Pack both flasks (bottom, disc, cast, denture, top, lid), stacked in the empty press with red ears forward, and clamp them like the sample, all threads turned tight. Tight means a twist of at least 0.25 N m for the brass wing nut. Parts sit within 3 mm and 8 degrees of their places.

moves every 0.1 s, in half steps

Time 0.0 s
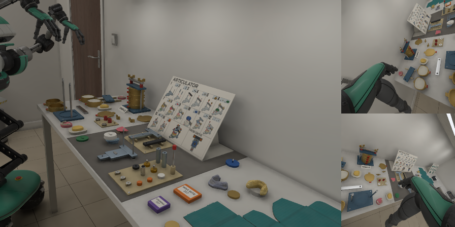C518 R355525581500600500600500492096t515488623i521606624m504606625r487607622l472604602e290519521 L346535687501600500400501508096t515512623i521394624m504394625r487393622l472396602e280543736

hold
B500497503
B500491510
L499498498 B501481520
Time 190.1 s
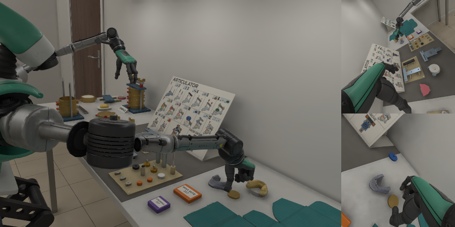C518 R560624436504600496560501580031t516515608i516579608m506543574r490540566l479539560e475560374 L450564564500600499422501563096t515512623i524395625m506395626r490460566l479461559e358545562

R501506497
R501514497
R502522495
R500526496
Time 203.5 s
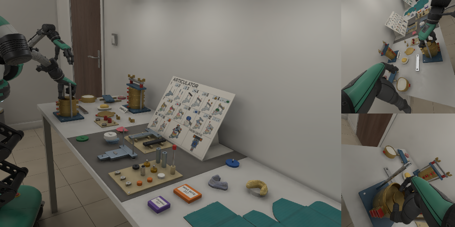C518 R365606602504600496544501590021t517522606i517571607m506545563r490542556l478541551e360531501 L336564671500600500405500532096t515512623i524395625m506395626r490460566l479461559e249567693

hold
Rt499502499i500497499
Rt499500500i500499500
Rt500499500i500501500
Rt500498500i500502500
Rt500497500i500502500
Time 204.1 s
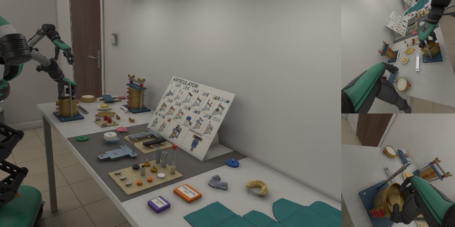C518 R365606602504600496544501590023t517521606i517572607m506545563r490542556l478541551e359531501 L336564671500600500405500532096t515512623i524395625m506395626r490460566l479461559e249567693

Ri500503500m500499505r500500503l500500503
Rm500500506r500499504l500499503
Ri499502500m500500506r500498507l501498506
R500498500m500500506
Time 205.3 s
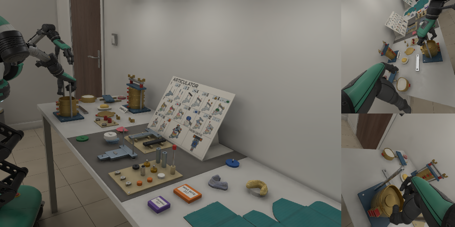C518 R366600602504600496544501590026t517518607i516576607m506544574r490540566l478539559e358528500 L336564671500600500405500532096t515512623i524395625m506395626r490460566l479461559e249567693

R500496500
hold
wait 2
Lm500501500
Li498499500m499517499
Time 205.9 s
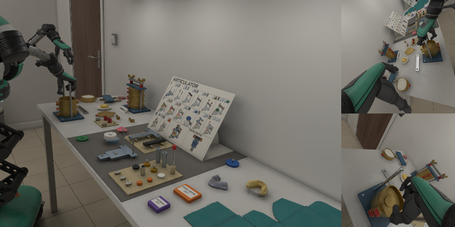C518 R366600602504600496544501590026t517518607i516576607m506544574r490540566l478539559e358528500 L336564671500600500405500532096t515512623i524395625m506395626r490460566l479461559e249567693

Li495499499m499545486
Li493500499m500556461
Li494499499m501540453
Lm501517465
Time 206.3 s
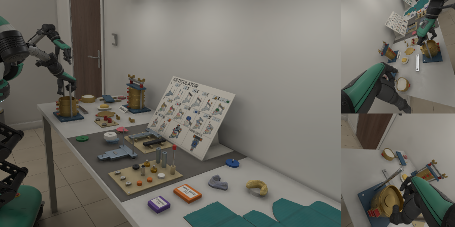C518 R366600602504600496544501590026t517518607i516576607m506544574r490540566l478539559e358528500 L336564671500600500405500532071t516512623i517398625m505453590r490460566l479461559e249567693

hold
Lm500501495
hold
hold
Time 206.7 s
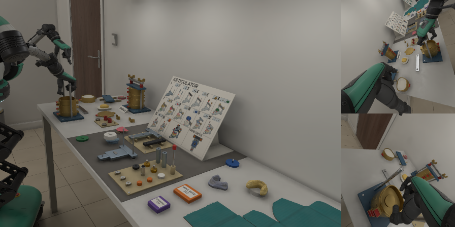C518 R366600602504600496544501590026t517518607i516576607m506544574r490540566l478539559e358528500 L336564671500600500405500532070t515512623i516397625m506457575r490460566l479461559e249567693

hold
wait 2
R499480498 L513508494500508500500t500494501i500502500
R499456498 L530520488501516497500t500487502i500507501
R506432495500498500500 L550536480501526497500t500485500i500512500
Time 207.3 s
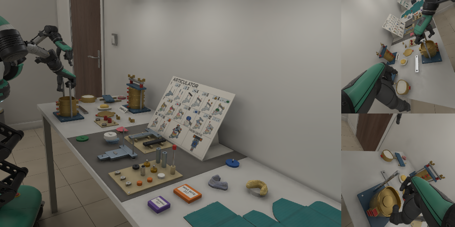C518 R365594602504600496544501590026t517518607i516576607m506544574r490540566l478539559e357527498 L340567669501600500408501539057t516503624i516405627m506456574r490460566l479461559e250566694

R516418488500496500500e483488475 L566548475501532497500t499486494i499507499
R532416473501492502500e484496463 L574552470503536496500t499491492i499504498
R547424459501488502500 L574552470503538496500i500505492
R562440445501486502500 L574550470502538495500t500499496
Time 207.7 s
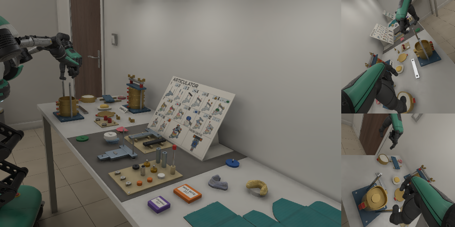C518 R373577596504600497537501593026t517518607i516576607m506544574r490540566l478539559e354527491 L355578663503600501422501562041t515491617i515414622m506456574r490460566l479461559e260562696

R571460436499484503500 L574552470502538495500i500504492
R578474433500482504500 L575552472502538495500t500496499i500501502
R581482434502480504500e499534467 L575554472503538496500t499500500i500500499
R580484432501480502500 L575552472503536496500i500500498e586484494
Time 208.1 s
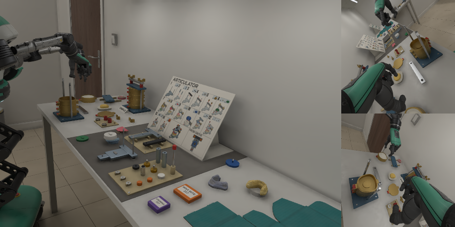C518 R390572582501600499525501597026t517518607i516576607m506544574r490540566l478539559e354535482 L372589658505600501442502582038t514489616i515416619m506456574r490460566l479461559e276559697

R580484432500480500500 L574552470502536495500t500502500e587484486
R580486432501480502500 L573548471502538495500
R580484432501480502500 L573552471502538495500
R580486432501482502500 L573554471502536495500
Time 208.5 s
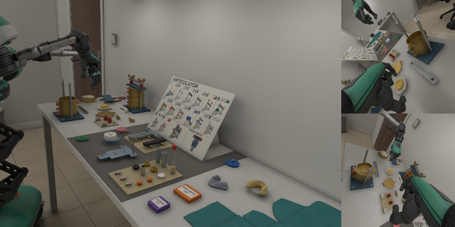C518 R407568567500600500511501599026t517518607i516576607m506544574r490540566l478539559e356541481 L388600651508600501467502594039t515491616i515416616m506456574r490460566l479461559e295557693

R577486435501482502500 L574554473502536495500
R564488444500484500500 L572558474503536496500
R550490457498488501500e514498529 L567560474503534496500
R536492469498492501500e510494524 L548550481503526496500
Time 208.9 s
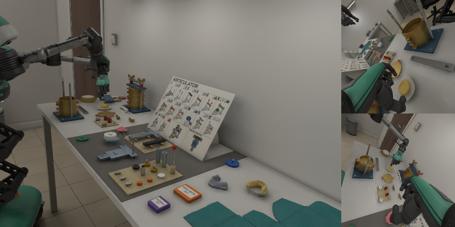C518 R419567557498600500501500600026t517518607i516576607m506544574r490540566l478539559e359543486 L401611646510600500489501599039t515491616i515416616m506456574r490460566l479461559e315561683

R525494479500494500500e507494519 L528536489503516496500
R511496490 L513524496501508497500
L506518499
L502510499
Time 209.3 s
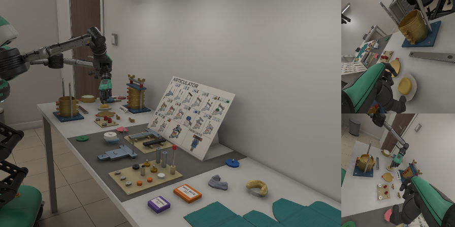C518 R422566555498600500498500600026t517518607i516576607m506544574r490540566l478539559e360542488 L406618645511599500497501600039t515491616i515416616m506456574r490460566l479461559e321564678

R500500500 L498506501
L498504501
hold
hold
hold
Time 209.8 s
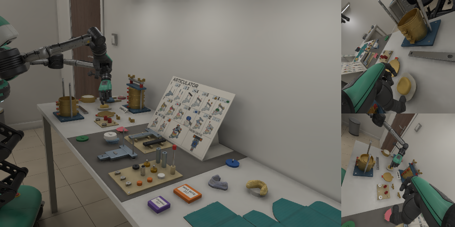C518 R422566554498600500498500600026t517518607i516576607m506544574r490540566l478539559e360542488 L406619645511599500497501600039t515491616i515416616m506456574r490460566l479461559e321565678

L497508499
L497518499501502502500
L497524499
L499522498
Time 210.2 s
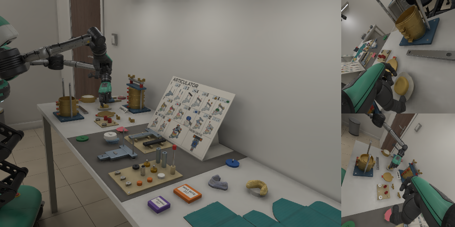C518 R422566555498600500498500600026t517518607i516576607m506544574r490540566l478539559e360542488 L405622645511599500498500600039t515491616i515416616m506456574r490460566l479461559e322566678

L500518500e497500499
L500512500
L500508500
L497508499
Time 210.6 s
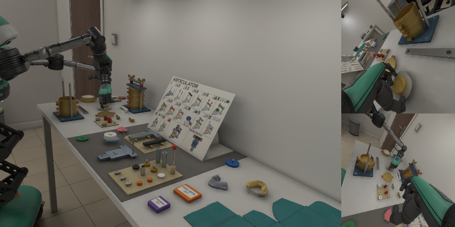C518 R422566554498600500498500600026t517518607i516576607m506544574r490540566l478539559e360542488 L406624645511599500498500600039t514491616i515416616m506456574r490460566l479461559e322566677

L498508501
Lt501500500
R500500500 Li500500501
hold
Lt501497496i500503496
L498510501t501495493i501505493
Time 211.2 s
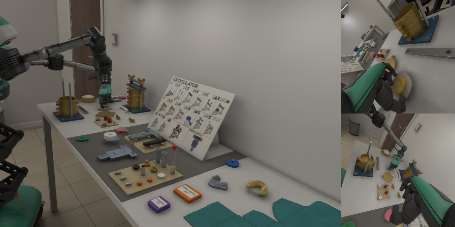C518 R422566554498600500498500600026t517518607i516576607m506544574r490540566l478539559e360542488 L405625645511599500498500600037t515489613i515418614m506456574r490460566l479461559e322567677

L500512500t501495493i501505493
L500508500t501495495i501505496
L500504500t501496497i501505498
L500504500t501495498
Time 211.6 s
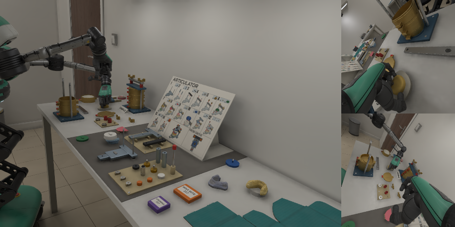C518 R422566554498600500498500600026t517518607i516576607m506544574r490540566l478539559e360542488 L405626645511599500498500600029t516484607i516423608m506456574r490460566l479461559e322567677

Lt500499500i500499500
Lt500497500i500502500m500500499r500500499l500499499
Lt500495499i501505499m500500497r500500497l501500497
L499502498t500494499i501506499l501499497
Lt500493498i501508498m500500497r500500497
Lm500500497r500500497l501500498
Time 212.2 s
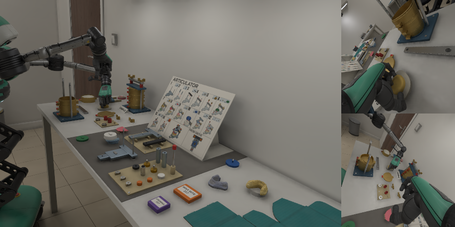C518 R422566554498600500498500600026t517518607i516576607m506544574r490540566l478539559e360542488 L406627645511599500498500600028t516483607i516423607m506456571r490460562l479460556e322567677

Lm501500497l500500498
Li501507499m501500497r500500497l500500498
L499496498500496500500
L501490497500492500500m500500497r500499497l500499498
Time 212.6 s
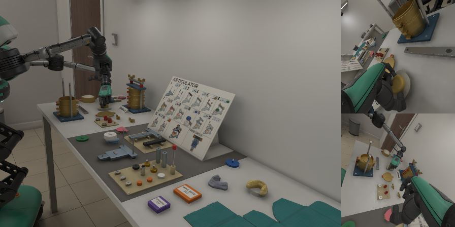C518 R422566554498600500498500600026t517518607i516576607m506544574r490540566l478539559e360542488 L405627645511599500497500600028t516482607i516423607m507456568r490460559l479460554e322567677

L506478499500484500500
L506466499500478500500m500500497l500499498
L508458498499470498500m500499497r499499498
L510452497499466498500
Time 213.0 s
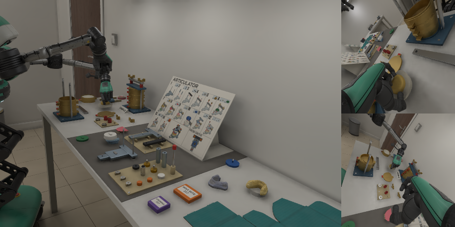C518 R422566554498600500498500600026t517518607i516576607m506544574r490540566l478539559e360542488 L407621644511599502481500598028t516482607i516423608m507456564r490459557l478459552e319565680

L513444498500464500500e482466513
L512440497500462500500e481460511
L508442494500462500500r500498499l500499499
L505444491499464498500
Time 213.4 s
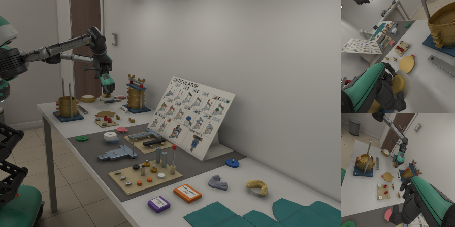C518 R422566554498600500498500600026t517518607i516576607m506544574r490540566l478539559e360542488 L409608644510599505452500588028t516482607i516423608m507455563r490457556l478458551e315557682

L498450487500464500500
L494454483500462500500
L489460481502462499500
L482466477500462500500
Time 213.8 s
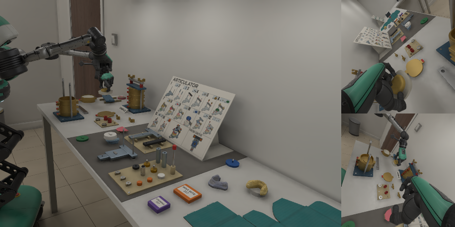C518 R422566554498600500498500600026t517518607i516576607m506544574r490540566l478539559e360542488 L408599640508599508430500572028t516482607i516423608m507455563r490457555l478458551e311551684

Re501500502 L475470472500462500500e478462504
L472476469500462500500e479460502
L465482466500464500500e480466501
L458486460500464500500e482470500
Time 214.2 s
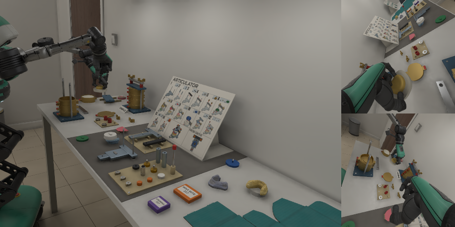C518 R422566554498600500498500600026t517518607i516576607m506544574r490540566l478539559e360542488 L402595635507599509415501553028t516482607i516423608m507455563r490457555l478458551e306544685

L448492452500462500500e483468497
L440494445498462501500e488466493
L431498440499462503500
L427498438501462502500
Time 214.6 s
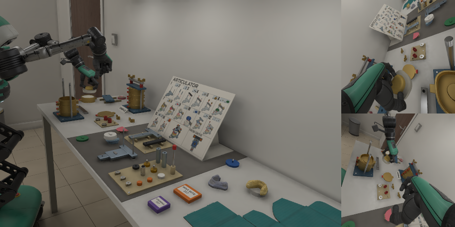C518 R422566554498600500498500600026t517518607i516576607m506544574r490540566l478539559e360542488 L388594622503599511403500525028t516482607i516423608m507455563r490457555l478458551e303537684

L428498435500462500500
L428498435498462501500e519460466
L429502437499462503500e526456458
L433504440501464502500e531458454
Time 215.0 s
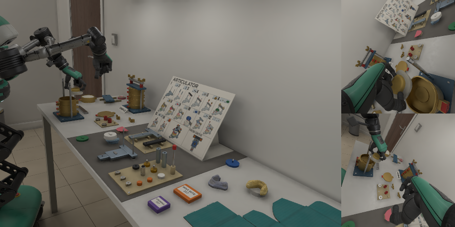C518 R422566554498600500498500600026t517518607i516576607m506544574r490540566l478539559e360542488 L373595608500599511400500498028t516482607i516423608m507455563r490457555l478458551e307529678

L448508452500472500500e528470457
L465508470500482500500e520480468
L480508483499490503500
L488510490499494503500
